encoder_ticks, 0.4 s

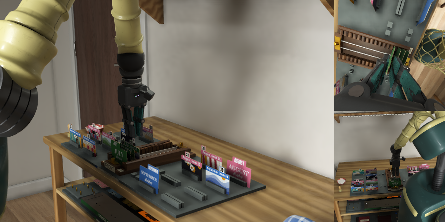R joints 146 5 16 120 -26 -30 -36, 627 -118 131, 0 0 -100, -93 35 0, 13. Torso joints 603. Camera -486 -1029 541, 80 56 -24, 57 -82 -2
3705,2101,2230,3410,1755,1705,1641,13,603

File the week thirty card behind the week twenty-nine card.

3664,2074,2280,3279,1788,1611,1640,23,603
